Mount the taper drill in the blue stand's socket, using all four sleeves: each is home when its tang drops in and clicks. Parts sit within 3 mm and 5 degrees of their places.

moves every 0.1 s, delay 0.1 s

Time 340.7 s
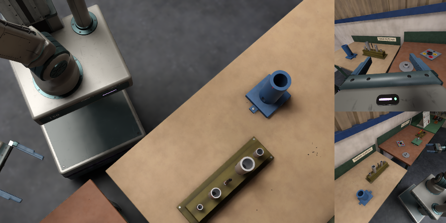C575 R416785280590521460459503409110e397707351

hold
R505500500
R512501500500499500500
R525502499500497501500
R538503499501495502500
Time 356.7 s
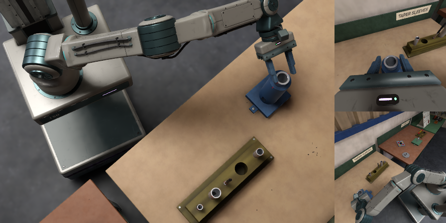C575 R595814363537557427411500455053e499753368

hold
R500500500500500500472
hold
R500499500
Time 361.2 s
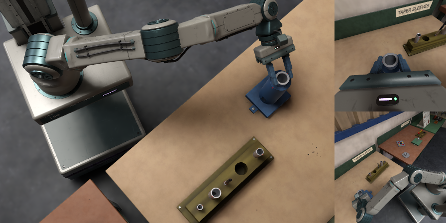C575 R595819362536557427410500456057e500756366

R500498500
R501494500
R498487498
R489485489500498500500
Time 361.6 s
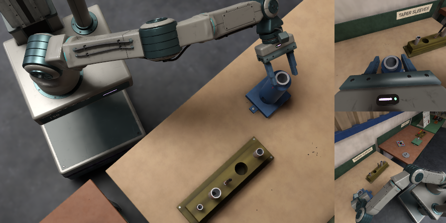C575 R595815362537557427411500455063e499754367

R481489478501496501500
R473494467502494501500
R468499462502493501491
R465502460502493502500
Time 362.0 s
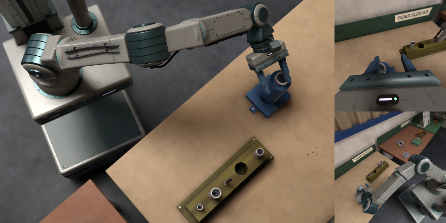C575 R587812352541558430414500449063e492744358

R466504460502494502500
R466506460502494502500
R467507460502493502500
R467507459502493502500
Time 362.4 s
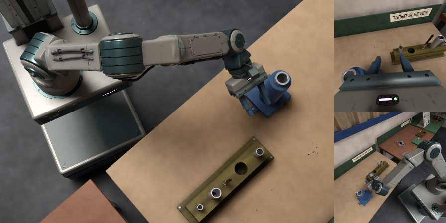C575 R572814335547561436419500441054e478731346

R468508459502493501500
R468509459502494501500
R469509459502494501500
R470509458501493501500
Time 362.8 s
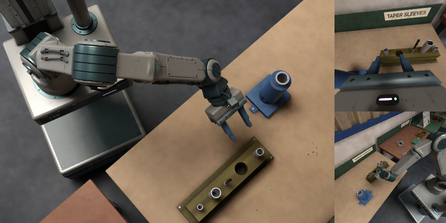C575 R559817318552563442426500433054e464724338

R471510457500493501500e473495480
R472511456500493501500
R473513456501493500500
R476514456500493500500
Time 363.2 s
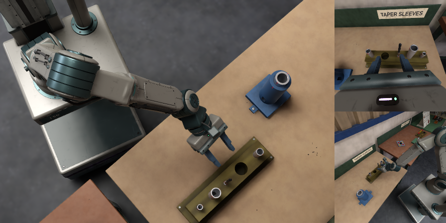C575 R547821299557564448433500426054e453721330

R480515455500494500500
R488516457500494500500
R497517462500493500500
R506515473500494501500
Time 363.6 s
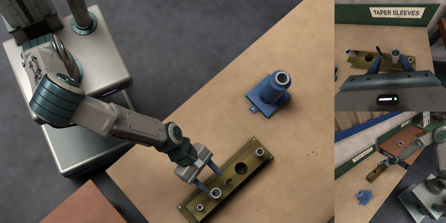C575 R540828281561564454440500420054e444725318

R512511484501496501500
R511506493500498500500
R506503496
R503501498
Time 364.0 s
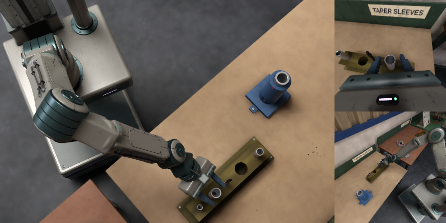C575 R544833275563565458445500417054e445732311

hold
hold
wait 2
R499500501500500500489
R499500501500500500460
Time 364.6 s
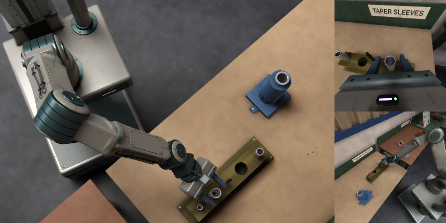C575 R544833274563565458445500417054e445732310

R499500501500500500460
R500500500500500500470
hold
R500499500
R500492500
R500483500
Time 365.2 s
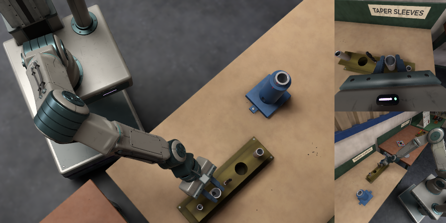C575 R544833275563565458445500417030e445732310

R500467500
R499455501
R499449504500500500500
R499450510
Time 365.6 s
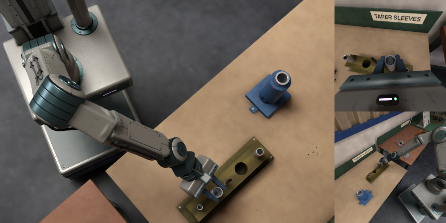C575 R544821275563565458445500417030e444724319

R500455521
R501461531499500499500
R503467539498500498500
R505471543498500498500
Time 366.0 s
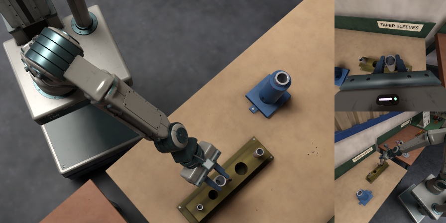C575 R544802283564565459445501416030e444713341

R507474545498500498500
R511476547498500497500
R513480546498501497500
R516481546499500497500
